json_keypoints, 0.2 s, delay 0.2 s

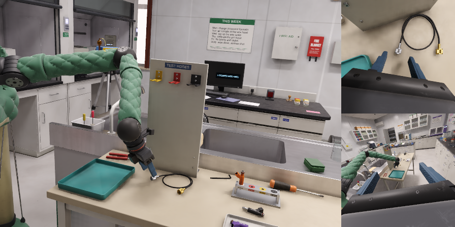R 511 -99 529, 28 96 -7, 96 -27 3, 110. L 642 798 51, -17 44 -88, 94 34 -1, 57. Camera 1641 528 559, -92 32 -25, 31 95 7
{"right": {"points": [477.8, -214.0, 537.4, 448.5, -81.1, 526.6, 573.4, -116.8, 530.8]}, "left": {"points": [661.7, 744.6, 156.8, 678.2, 810.6, 50.7, 605.6, 784.4, 51.1]}}

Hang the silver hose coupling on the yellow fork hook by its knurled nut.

{"right": {"points": [477.7, -214.4, 537.3, 448.4, -81.5, 526.6, 573.4, -117.3, 530.9]}, "left": {"points": [653.0, 756.7, 125.4, 665.5, 819.3, 19.2, 606.3, 801.2, 19.6]}}
